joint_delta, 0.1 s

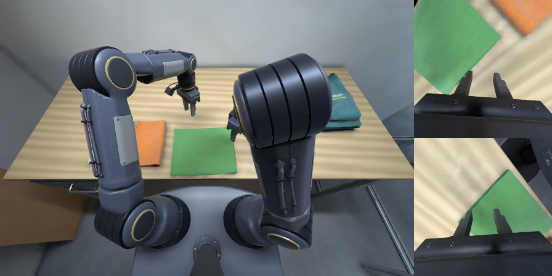R joints -63 45 -63 112 25 56 -60, 381 -125 922, -11 1 -99, -76 64 9, 43. L joints -17 50 -1 75 -16 72 -25, 517 81 918, -17 0 -98, 75 64 -13, 43. Torso joints 499. Base. Head 0 60. Camera 40 0 1495, 49 0 -87, 0 -100 0

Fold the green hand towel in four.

R495497497505499498501500 L499495500507500497501500 B489501500
